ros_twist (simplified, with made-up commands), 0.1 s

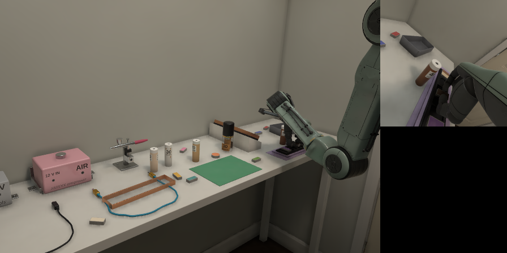R 372 -342 803, -12 -14 -98, -32 -93 17, 4, tips 22 39 129, 24 69 131, 8 54 76, -13 52 68. Base. Camera 14 966 1280, 55 -78 -31, -81 -58 3

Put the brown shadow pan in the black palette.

twist: {linear: {x: 0.014, y: 0.010, z: 0.000}, angular: {x: 0.09, y: -0.17, z: 0.00}}
gripper: {position: 0.000}
thumb: {thumb_x: 0.000, thumb_y: 0.000, thumb_z: 0.000}
index: {index_x: 0.000, index_y: 0.000, index_z: 0.000}
middle: {middle_x: 0.000, middle_y: 0.000, middle_z: 0.000}
ring: {ring_x: 0.000, ring_y: 0.000, ring_z: 0.000}
cmd_vel: {linear: {x: 0.000, y: 0.000}, angular: {z: 0.00}}
